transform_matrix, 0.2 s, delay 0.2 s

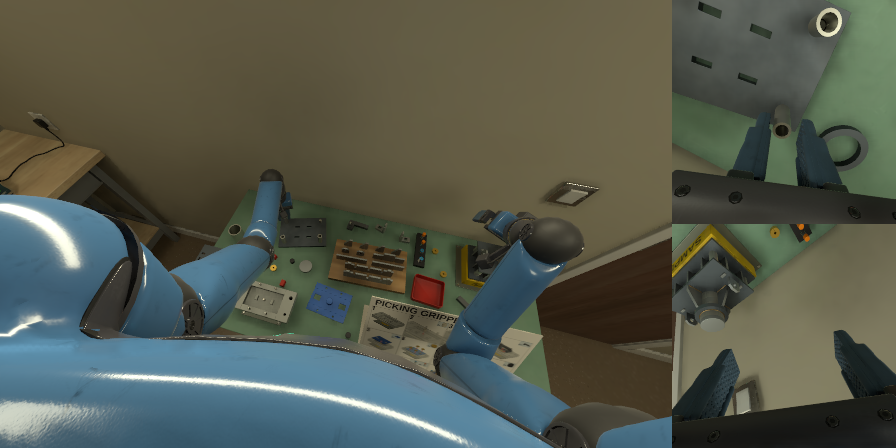R 501 -290 384, 61 -10 -79, 38 91 18, 94. L 580 380 64, 1 0 -100, -45 89 0, 28. Base. Camera 98 19 902, 51 14 -85, 27 -96 0
right matrix: -0.696 0.385 0.606 0.501 0.410 0.906 -0.105 -0.290 -0.590 0.176 -0.788 0.384; gripper: 0.094
left matrix: -0.892 -0.451 0.005 0.580 -0.451 0.892 0.000 0.380 -0.005 -0.003 -1.000 0.064; gripper: 0.028
base: 0.000 0.000 0.000

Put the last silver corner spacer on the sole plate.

right matrix: -0.696 0.385 0.607 0.500 0.410 0.906 -0.104 -0.290 -0.590 0.176 -0.788 0.384
left matrix: -0.828 -0.561 -0.008 0.513 -0.561 0.828 -0.004 0.410 0.009 0.001 -1.000 0.092; gripper: 0.042
